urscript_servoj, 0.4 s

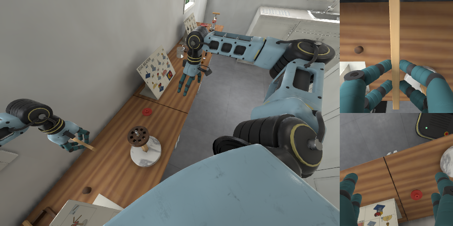R joints 116 76 -116 104 -84 88 101, 443 -391 339, -1 0 -100, -26 97 0, 112, tips 18 -66 131, 19 67 131, -19 66 131, -19 -66 131. L joints 93 43 -104 98 -89 78 -4, 487 178 261, -1 0 -100, 52 -85 -1, 6, tips 19 10 131, 19 -12 131, -19 -12 131, -19 11 131. Torso joints 821. Base. Camera 114 -42 741, 48 -33 -81, -56 -83 0
servoj([2.0312, 1.3342, -2.0294, 1.8078, -1.4669, 1.5437, 1.7557]) # right
rq_move(0) # right
set_thumb([0.018, -0.066, 0.131]) # right
set_index([0.019, 0.067, 0.131]) # right
set_middle([-0.019, 0.066, 0.131]) # right
set_ring([-0.019, -0.066, 0.131]) # right
servoj([1.6305, 0.7495, -1.8183, 1.7023, -1.5467, 1.3682, -0.0744]) # left
rq_move(241) # left
set_thumb([0.019, 0.010, 0.131]) # left
set_index([0.019, -0.012, 0.131]) # left
set_middle([-0.019, -0.012, 0.131]) # left
set_ring([-0.019, 0.011, 0.131]) # left
set_torso([0.821])
set_base([0.000, 0.000, 0.0000])

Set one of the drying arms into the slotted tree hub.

servoj([2.0285, 1.3354, -2.0311, 1.8080, -1.4679, 1.5392, 1.7546]) # right
set_index([0.019, 0.066, 0.132]) # right
servoj([1.6837, 0.4441, -1.7468, 1.6339, -1.4715, 1.4376, 0.1641]) # left
rq_move(255) # left
set_thumb([0.019, -0.003, 0.124]) # left
set_index([0.019, 0.007, 0.121]) # left
set_middle([-0.019, 0.007, 0.122]) # left
set_ring([-0.019, -0.007, 0.121]) # left
set_torso([0.823])
set_base([0.000, 0.000, 0.0003])
